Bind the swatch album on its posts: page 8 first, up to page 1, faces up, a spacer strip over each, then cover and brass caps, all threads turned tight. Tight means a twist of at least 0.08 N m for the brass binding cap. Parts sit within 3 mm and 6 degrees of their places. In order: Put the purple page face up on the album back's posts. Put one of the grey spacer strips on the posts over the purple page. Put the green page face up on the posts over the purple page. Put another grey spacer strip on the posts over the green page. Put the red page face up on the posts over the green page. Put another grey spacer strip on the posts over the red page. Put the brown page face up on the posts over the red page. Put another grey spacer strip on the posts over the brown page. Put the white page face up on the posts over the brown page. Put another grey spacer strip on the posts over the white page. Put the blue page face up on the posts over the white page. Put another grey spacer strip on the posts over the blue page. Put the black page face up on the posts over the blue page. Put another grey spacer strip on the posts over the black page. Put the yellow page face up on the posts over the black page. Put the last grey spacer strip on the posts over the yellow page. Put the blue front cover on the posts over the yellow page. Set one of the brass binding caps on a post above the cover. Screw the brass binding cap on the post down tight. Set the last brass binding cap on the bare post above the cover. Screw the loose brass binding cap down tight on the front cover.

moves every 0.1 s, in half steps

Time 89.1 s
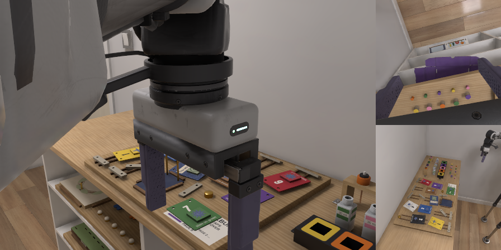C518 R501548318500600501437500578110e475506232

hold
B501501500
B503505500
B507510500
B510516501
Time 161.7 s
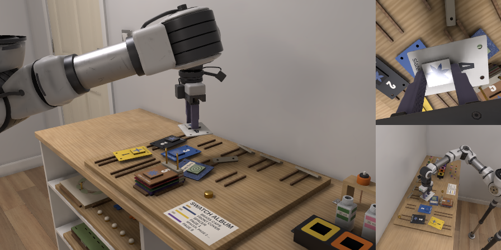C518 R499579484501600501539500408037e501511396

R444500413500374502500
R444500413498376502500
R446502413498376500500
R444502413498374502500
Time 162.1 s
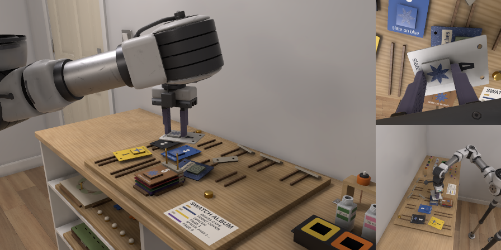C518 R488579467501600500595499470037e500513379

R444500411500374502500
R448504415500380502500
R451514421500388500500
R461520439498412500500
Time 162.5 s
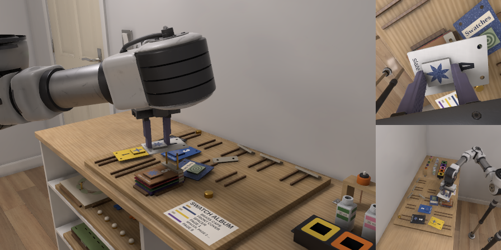C518 R478581450501600501587499548037e496518362

R475524462498444502500e491528468
R488518482498472502500e498524486
Re500512494
hold
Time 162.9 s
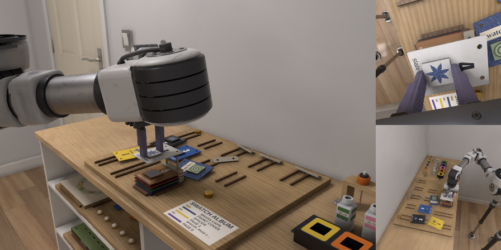C518 R476584447500600500577500564037e495523358

hold
hold
R500502500
R500504500
R500506500
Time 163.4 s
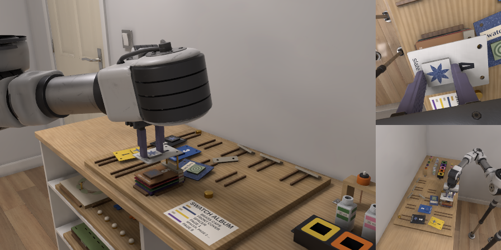C518 R476584447500600500577500563037e495522358

R500508500
R500510500
R500512500
R500512500
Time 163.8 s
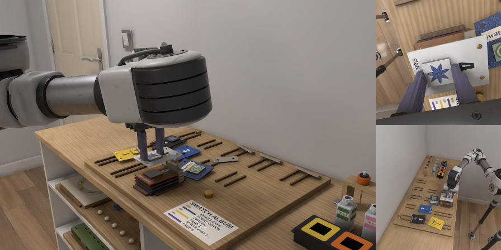C518 R476586447500600500577500563037e495523358

hold
hold
R500500500
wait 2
R500508500
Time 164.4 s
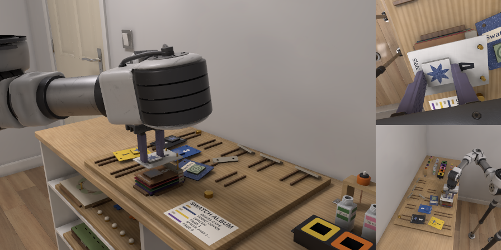C518 R476587447500600500577500563037e495524358

R500520500
R500534502
R500540500
R500532500
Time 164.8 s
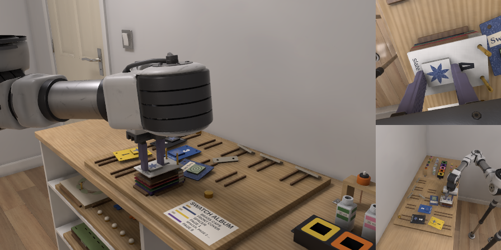C518 R476594447500600499577501563037e496527358

R498520500502500500510
R498510500502500500509
hold
R502500500
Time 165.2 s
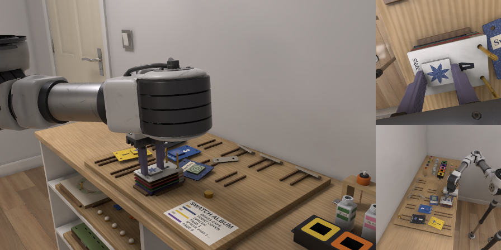C518 R475596447500600500577500563042e496528358

hold
hold
R500496500
R500476500
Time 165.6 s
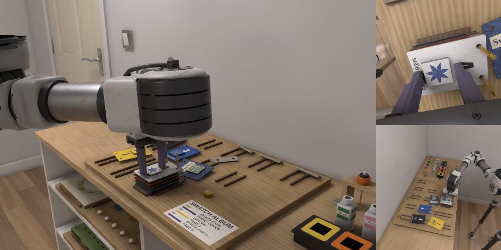C518 R476595447500600500577500563046e496528358

R504450504498504500500
R520428512498522500500
R538424527500544500500
R561448543500572500500
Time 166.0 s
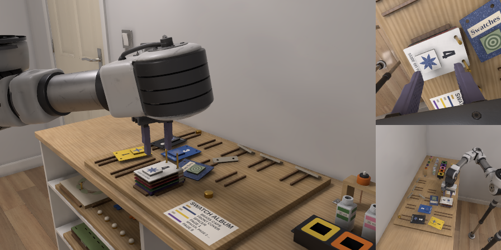C518 R481581450500600500589500546046e496521360

R577480557500592500500
R587508564500604500500
R591520564500608498482e519498556
R591532564500608498500e521512562
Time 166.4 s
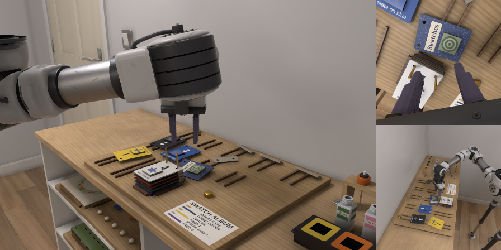C518 R498583463500600500597500476045e499518370

R591544564500608498500
R591554566500608498500
R589556564500608498500
R585550560500600498500
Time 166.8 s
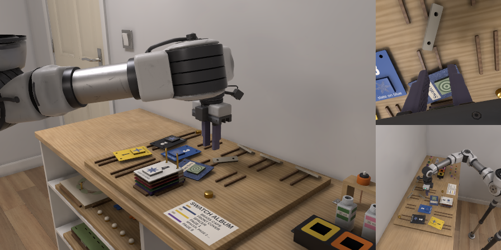C518 R516593476499600499555500417028e503522384

R575542553502590498500
R553528537502562498500
R530516521500536498500
R512506508500514500500
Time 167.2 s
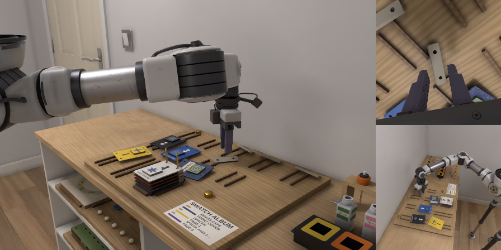C518 R525597482500600500519500402028e504525394

hold
hold
R500500500500500498500
hold
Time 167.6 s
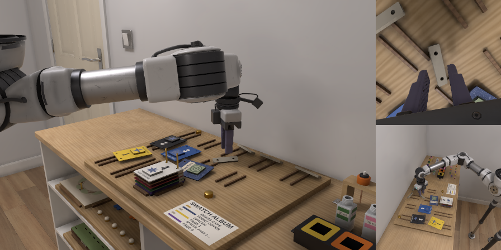C518 R525597482500600500518500402028e504526394

hold
hold
R500500500500492500500
R500500500500480500500
R498500500500452500500
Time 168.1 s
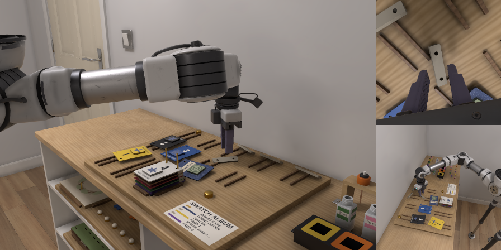C518 R525597482500600500524500403028e504525394

R498500498500426500500
R498500498500404500500
R500500500500394500540
R500500502500388500540
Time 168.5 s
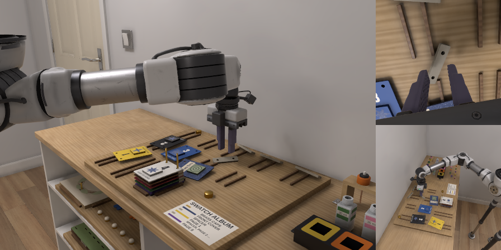C518 R525597482500600500575500434028e504527394

R498500502500388500540
R498500500500396500540
R498500500500408500539
R500500498500436502500
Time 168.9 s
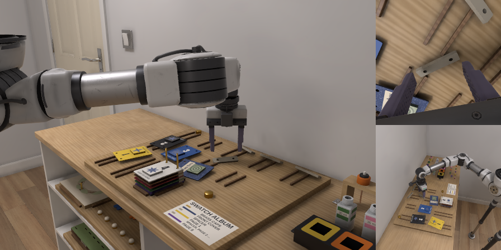C518 R525597482500600500600500500075e504528394

R498500500500462502500
R500500500500484500500
hold
hold
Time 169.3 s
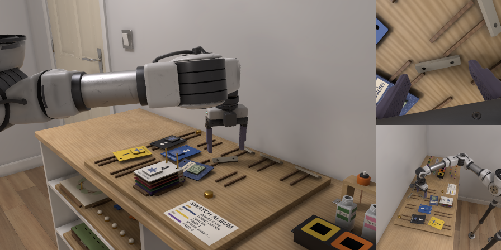C518 R525597482500600500598500517085e504528394

R500510500
R498520500498500498500
R498528500
R500526502
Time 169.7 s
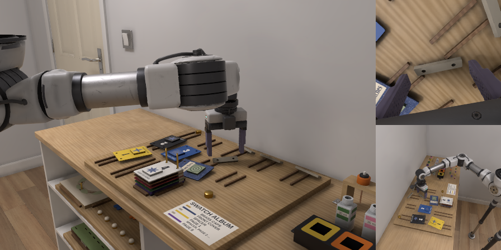C518 R525601482501600499598499518085e504529394

R500522502500500498500
R500516502500500498460
R500508500500500500460
R500502500500500500460
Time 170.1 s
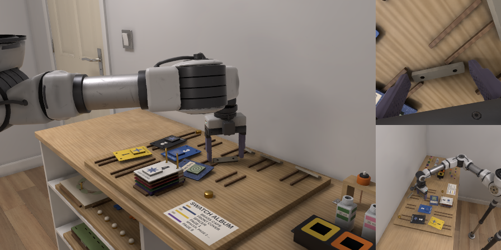C518 R525604483502600499598499518085e505531395

hold
R500500500500500500460
R500500500500500500490
R500498500500500500490
R500488498500500500490
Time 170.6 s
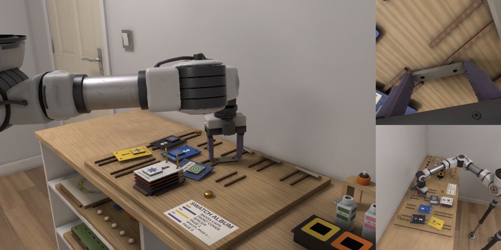C518 R525604483502600499598499518074e505531395

R496472496498504500500
R480438484492518500500e498470494
R459408469486536500500e494444488
R433400449478558502500
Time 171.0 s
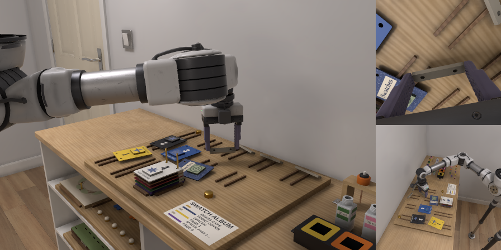C518 R521593480501600495600499506074e504525393

R411414432470574505500
R399446424468584509500
R395476426468586513500
R399494432472582517500
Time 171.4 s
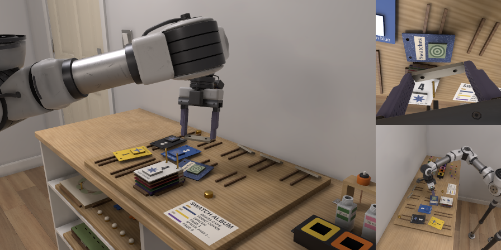C518 R502581466489597478588500453074e502514388

R407500442476572520500
R435502459484552516500
R462504477492530510500
R484504492496512506500
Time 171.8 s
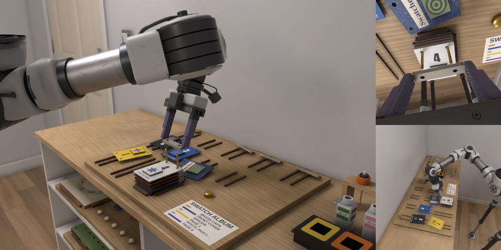C518 R488581457470592474565500424074e501513382

R494502496498504502500
hold
R500500500
hold
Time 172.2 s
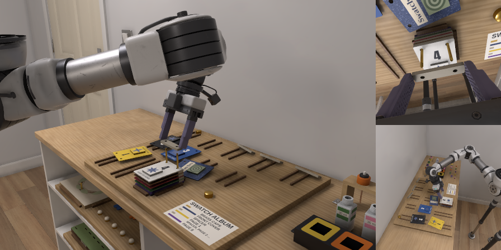C518 R487581457469591474564500423074e501513382

R500504502
R500508500
R500510500
R500512500
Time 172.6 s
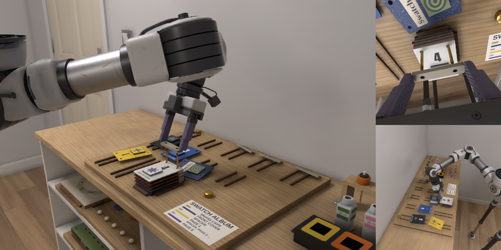C518 R487583457469591474564500423074e501514382

R500512502
R500512502
R500512502
R500512500
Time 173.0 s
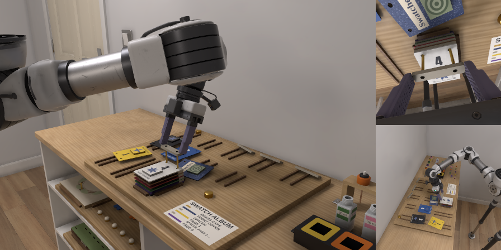C518 R487585457469591474564500423074e501515383

R500512500
R500512500
R500512500
R500508500
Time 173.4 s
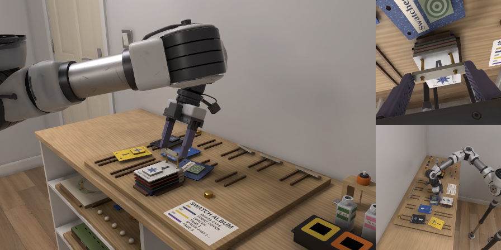C518 R488588457469591474564500423074e502516383

hold
hold
R500508500
R500518500
R500530500
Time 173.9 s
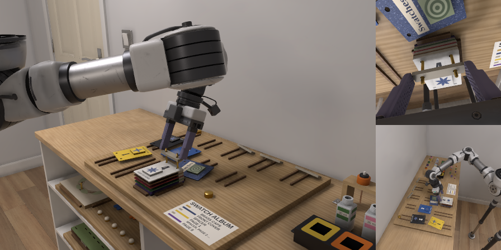C518 R487589457469591474564500423074e502517383

R500534500
R500528500
R500518500502500500510
R500508500502500500509
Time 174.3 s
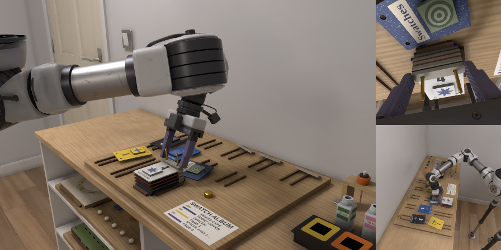C518 R487595457469591474564500423074e503520383

R500502500500500500500
hold
R500496500
R500476500
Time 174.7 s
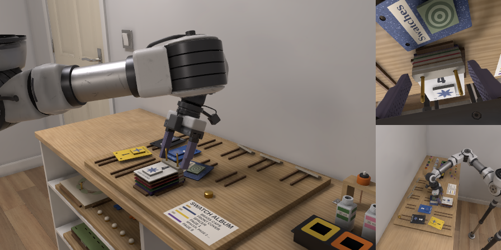C518 R487595457469591474564500423083e503520383

R500450500
R500424504502494498500
R500414512502484496500
R501440528506462494500
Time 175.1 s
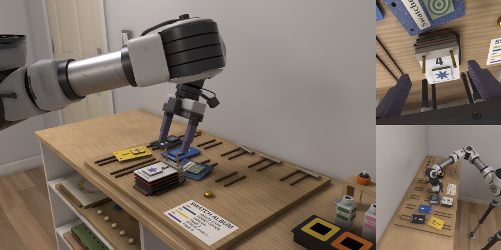C518 R487582458471592474567500426083e501513383

R505476546512438490500
R505508560518420490500
R505520570520412490467
R503534572522410492500
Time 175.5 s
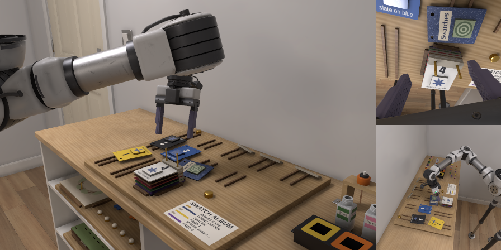C518 R488580469491596474595501468083e502513394

R501544574524410496500
R499554574526410502500
R497554576526410504500
R495548570522416506500
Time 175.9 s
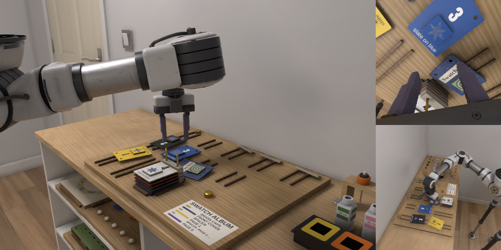C518 R488590484503599489595501530050e504522401

R495538562518426508500
R497524544514448508500
R498514524508470504500
R498504510504488502500
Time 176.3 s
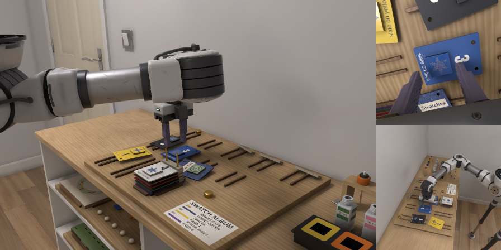C518 R487596493500600499577500564050e504528404

hold
hold
hold
R502512498
R504524496500502500500
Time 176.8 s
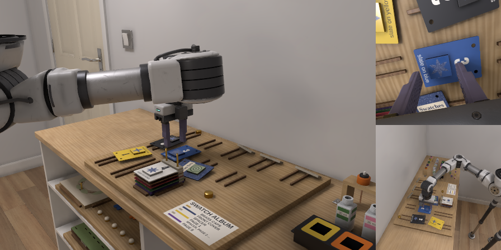C518 R487597494500600500576500565050e504529404

R504532494
R504530496500502500500
R502526498
R502518500500500500460
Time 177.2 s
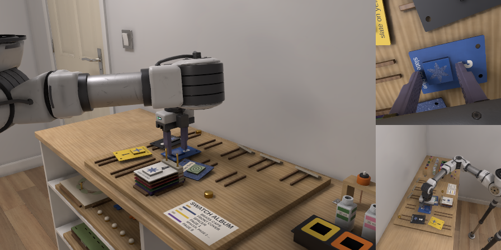C518 R488603493500600500577500564050e504531404

R500510500500500500460
R500504500500500500460
R498500500500500500460
hold
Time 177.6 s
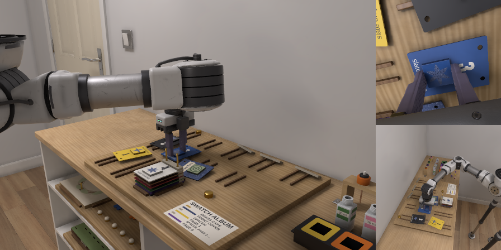C518 R488604493500600500577500564037e504532404

R500500500
R500496500
R500478498
R498452492
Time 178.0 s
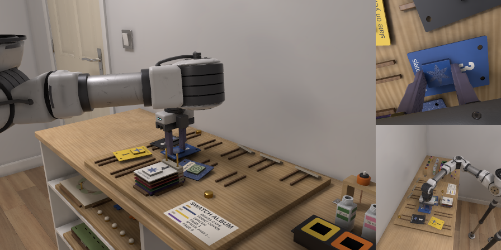C518 R488601493500600500577500564037e504531404

R495410472e499458470
R487384446e497446444
R476398412
R468436385
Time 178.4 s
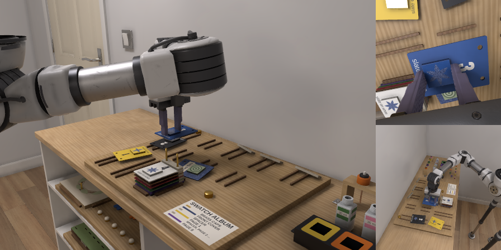C518 R484582480500600501577499564037e504522393

R464472371
R464492369
R466508375
R470518389
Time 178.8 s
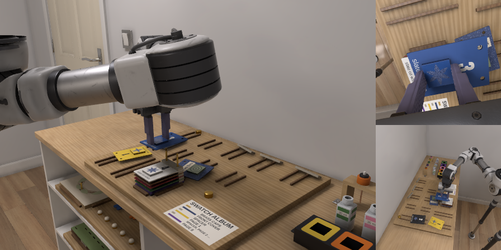C518 R478580455500600501577499564037e499519369

R477524424
R487524456
R494516482
hold
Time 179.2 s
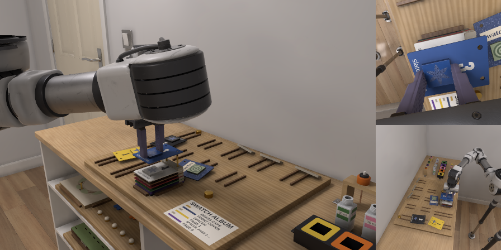C518 R476584447500600500577500564037e495522358

R500500500500502500500
hold
hold
R500502500
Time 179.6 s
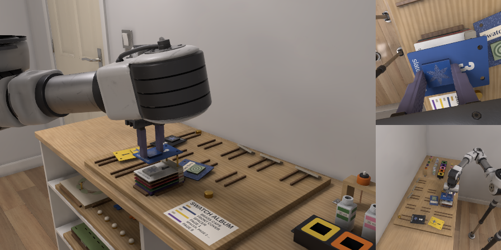C518 R476584447500600500577500564037e495522358

R500506500500498500500
R498508500
R500510500
R500512500
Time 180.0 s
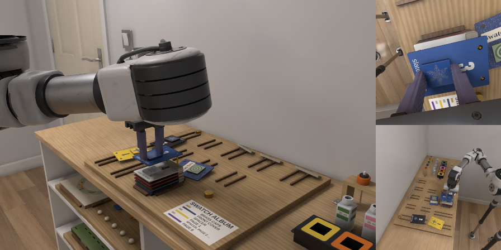C518 R476586447500600500577500564037e495522358

R500512500
R500510500
hold
hold
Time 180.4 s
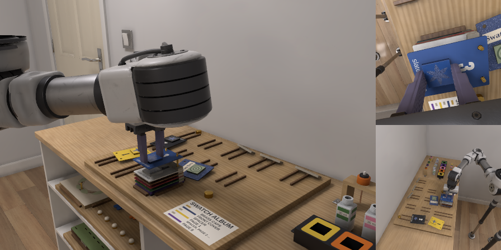C518 R476587447500600500577500564037e495523358

hold
R500506500
R500514500
R500524500
R498530500
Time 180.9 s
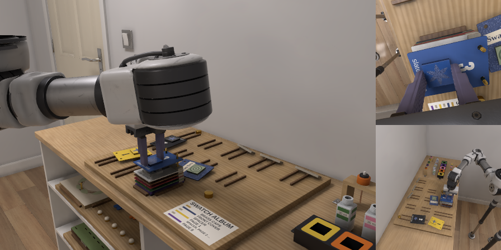C518 R476590447500600500577500564037e495524358

R498526502
R500516500500500500510
R502506500500500500509
hold
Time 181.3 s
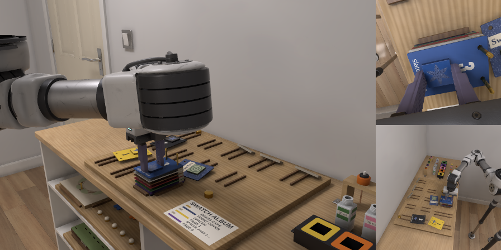C518 R476594447500600500577500564037e496526358

hold
hold
hold
R500498500
R500488500
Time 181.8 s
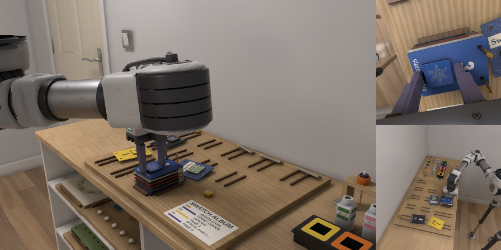C518 R476594447500600500577500564046e496526358

R506474504500496500500
R526454520498486498500e506482516
R551440541498472496539e511476536
R581450566496454496500e521482562
